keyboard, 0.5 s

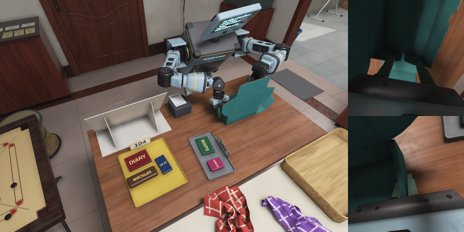R 278 889 839, 17 92 -35, -91 1 -40, 10. L 477 826 948, 0 100 0, -38 0 93, 60. Base. Camera 916, -1 73 69, 100 2 0

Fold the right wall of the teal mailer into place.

R> f10 x1 L> z3
